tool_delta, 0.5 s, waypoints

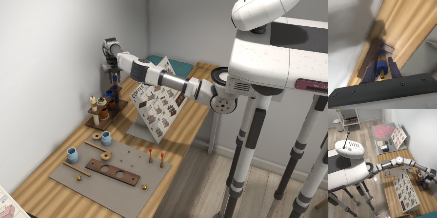R -260 958 1401, 0 100 0, 96 0 30, 33. Base. Camera 1126, 1 64 77, 100 -1 0

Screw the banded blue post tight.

R501500499500500487467 B500500500
